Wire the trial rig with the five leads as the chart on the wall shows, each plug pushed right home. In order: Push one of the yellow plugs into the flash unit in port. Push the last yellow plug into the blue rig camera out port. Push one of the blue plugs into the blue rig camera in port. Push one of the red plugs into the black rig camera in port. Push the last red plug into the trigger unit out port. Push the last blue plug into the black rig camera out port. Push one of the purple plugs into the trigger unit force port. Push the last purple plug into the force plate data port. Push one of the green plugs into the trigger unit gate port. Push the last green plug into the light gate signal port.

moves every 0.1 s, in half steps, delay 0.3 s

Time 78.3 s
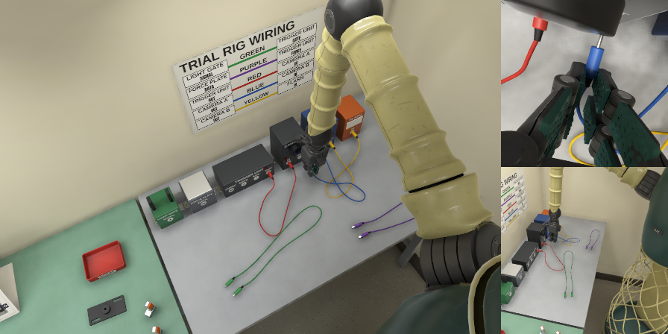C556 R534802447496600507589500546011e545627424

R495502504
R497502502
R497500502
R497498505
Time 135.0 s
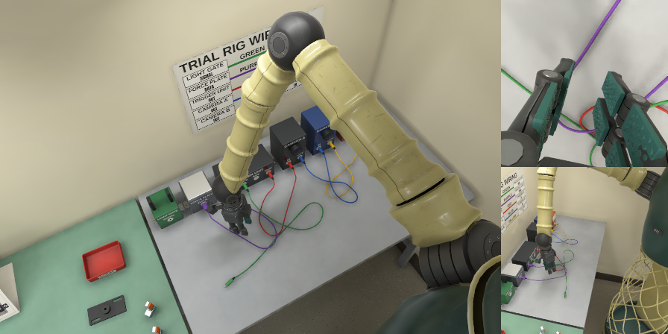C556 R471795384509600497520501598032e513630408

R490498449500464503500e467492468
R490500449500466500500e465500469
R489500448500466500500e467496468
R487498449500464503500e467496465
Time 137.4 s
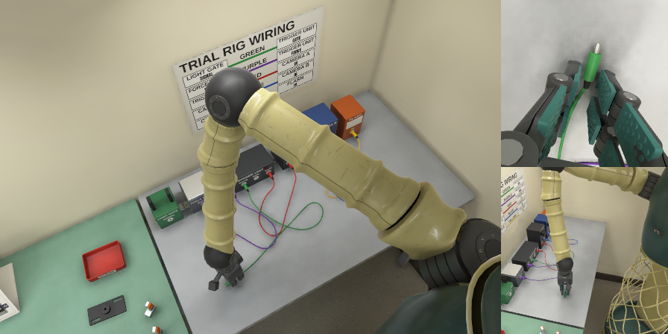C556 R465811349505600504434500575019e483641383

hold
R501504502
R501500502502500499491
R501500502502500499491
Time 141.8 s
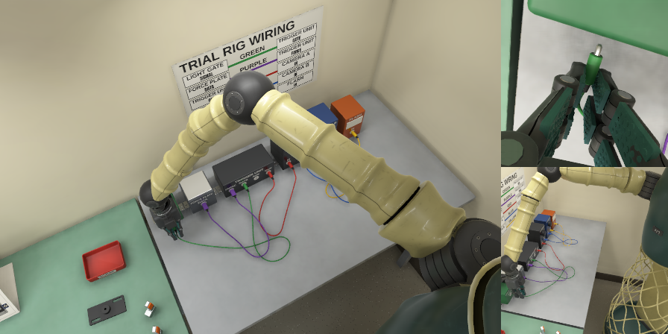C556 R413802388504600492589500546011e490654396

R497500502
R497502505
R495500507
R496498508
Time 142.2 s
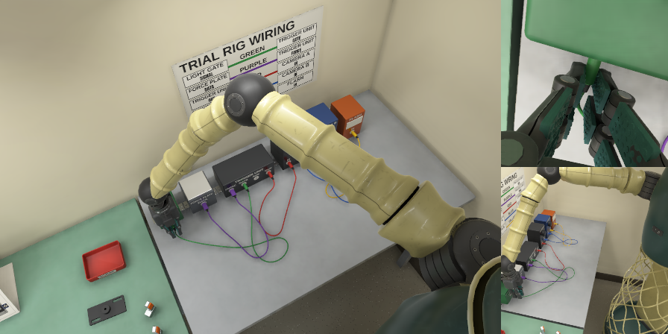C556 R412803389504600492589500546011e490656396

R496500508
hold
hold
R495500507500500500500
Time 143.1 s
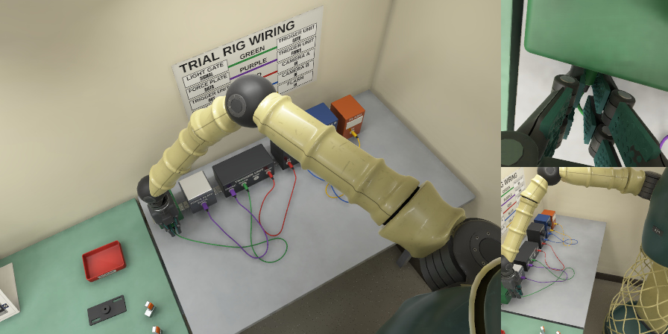C556 R411802391505599491589500546011e491658397

hold
R498500504
R500500497
Re496494495
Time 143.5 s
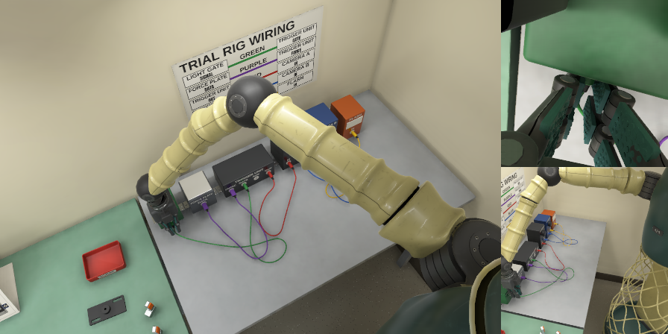C556 R411802392505599490589500546011e491658397

hold
hold
R502500499500500500515
R502500499500500500509
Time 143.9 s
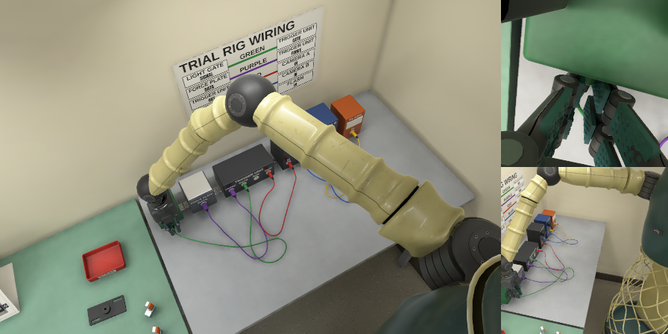C556 R411803392505599491589500546011e491657397

hold
hold
R502494496500500500510
R509474483
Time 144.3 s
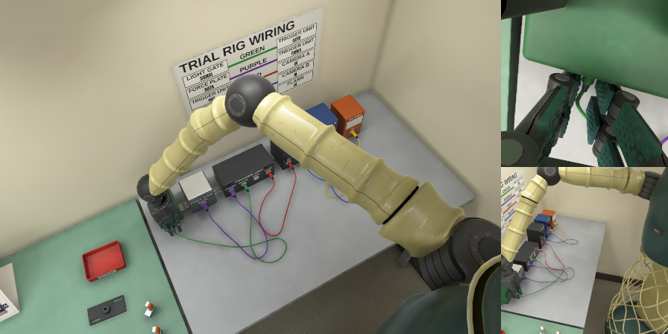C556 R411803391505599491589500546021e491657397

R518450468500500500540e506444495
R533434451500500500540e510420490
R549432440503500500540e514408486
R568444441504498502540e516406482
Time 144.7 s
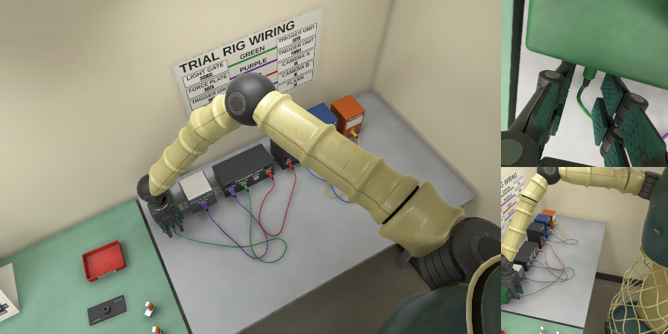C556 R413799389505599491589500546033e492651397

R584460445504498502531e513410474
R591468448506500501500
R591470448507500502500
R591470448507500502500e493416434
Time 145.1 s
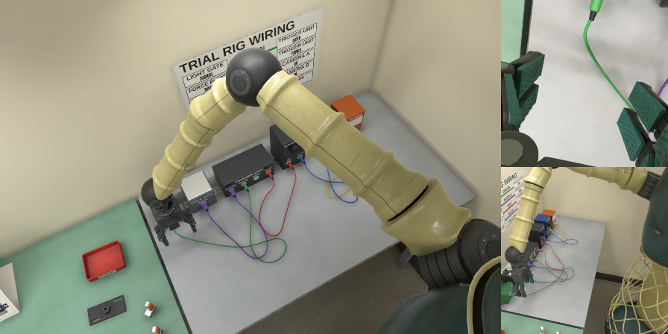C556 R425786377503600493588501547104e495630392

R593470446507500502500e484416413
R591470448507500502500e479420397
R590472449508500501500e472428379
R585474453507500499500e469440368
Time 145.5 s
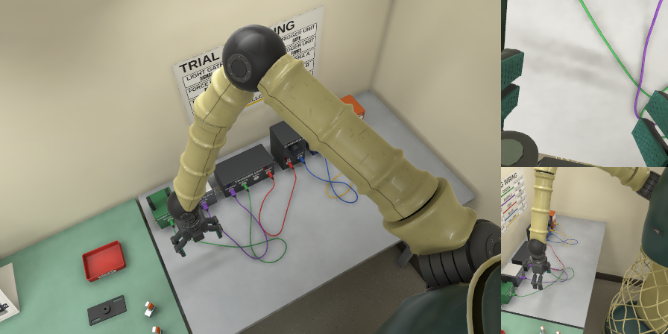C556 R446780366500600498589501547112e493610377

R578476456506500501500
R558482467
R539488479503500500500
R521496491
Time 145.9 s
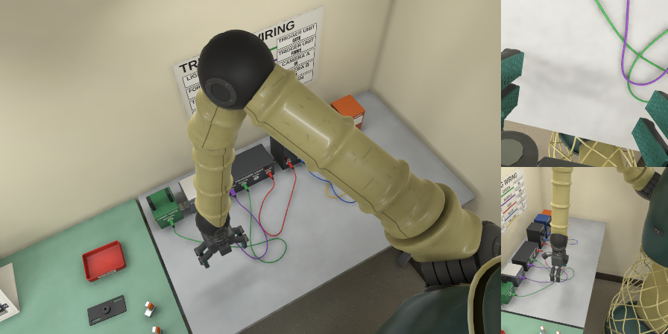C556 R465774355497600504589501546112e487597347

hold
hold
hold
R500498500
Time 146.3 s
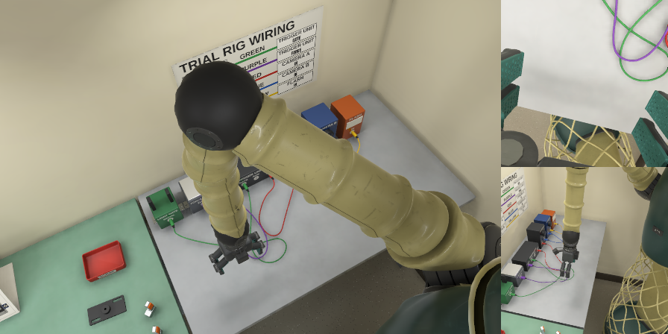C556 R473771351496600505589501546112e485595337

hold
hold
hold
hold
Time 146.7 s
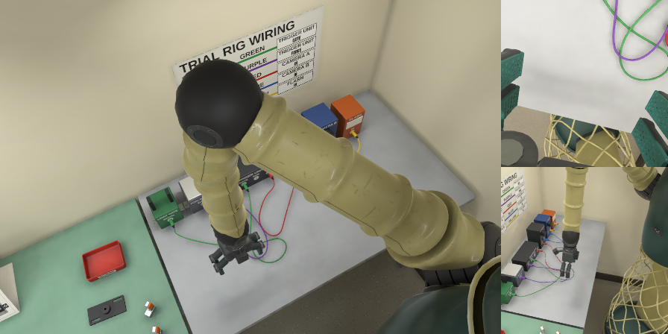C556 R472771351497600505589500546112e485595337

hold
hold
hold
hold
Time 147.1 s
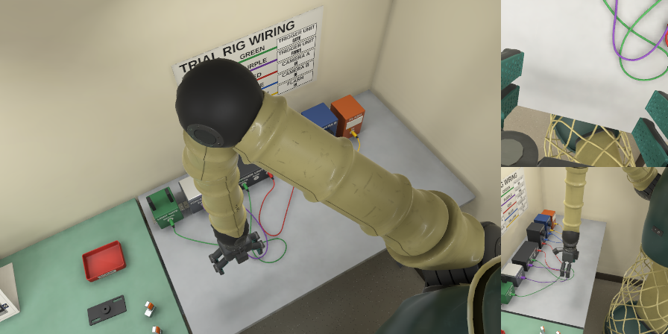C556 R472771351497600505589500546112e485594338

hold
hold
hold
hold
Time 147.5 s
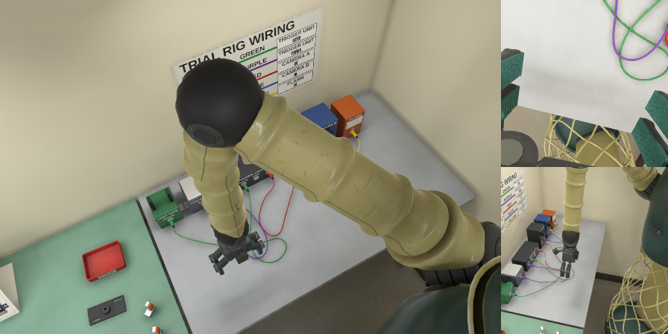C556 R472771351497600505589500546112e485594338

done
